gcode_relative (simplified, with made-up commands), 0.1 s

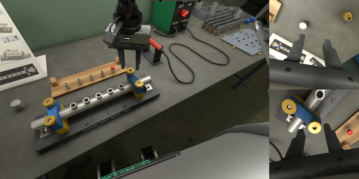R 390 -94 135, -1 -1 -100, 44 90 -1, 38. L 362 332 216, 8 6 -99, -56 83 0, 37. Base. Head -17 54. Camera 110 -22 386, 57 -18 -80, -30 -95 0

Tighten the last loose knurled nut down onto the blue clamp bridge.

T1 G91 G1 X-0.5 Y1.0 Z-4.1 A0.1 B0.1 C11.9 S38.4
